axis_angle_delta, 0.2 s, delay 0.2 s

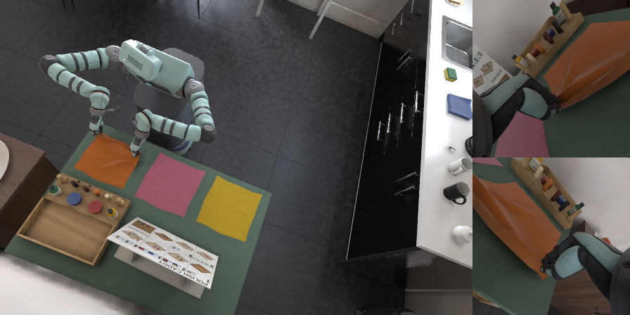R 556 -104 856, 2 0 -100, 100 0 2, 0, tips 12 26 104, 18 37 104, 4 39 104. L 571 105 855, 2 0 -100, -100 0 -2, 0, tips 13 -30 104, 18 -40 105, 4 -45 103. Base. Camera 1064 553 2214, -45 1 -89, -35 92 19

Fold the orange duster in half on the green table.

right position: 0.9 0.0 1.3; thumb: 0.4 2.6 -1.1; index: -0.3 -1.6 -0.8; middle: 0.0 -0.6 -0.4
left position: 0.5 0.0 1.4; gripper: 0.0; thumb: 0.3 -2.5 -1.1; index: -0.4 1.9 -1.0; middle: 0.0 0.4 -0.2
base: 0.0 0.0 0.0
